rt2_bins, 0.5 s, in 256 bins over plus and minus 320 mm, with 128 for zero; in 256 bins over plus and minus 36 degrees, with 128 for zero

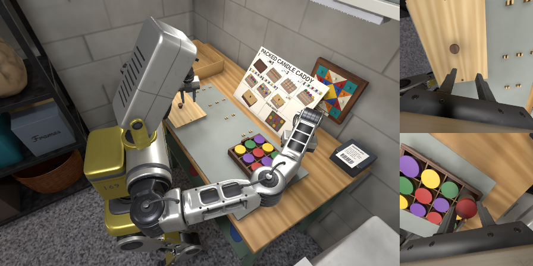R 572 -53 116, 0 0 -100, 89 -45 0, 46. L 258 389 110, 1 -1 -100, 100 -7 1, 44. Base. Camera 117 -467 818, 15 65 -74, 97 -23 -1

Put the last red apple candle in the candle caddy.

0 128 128 128 128 128 128 171 115 142 120 129 128 135 153 128 128 128
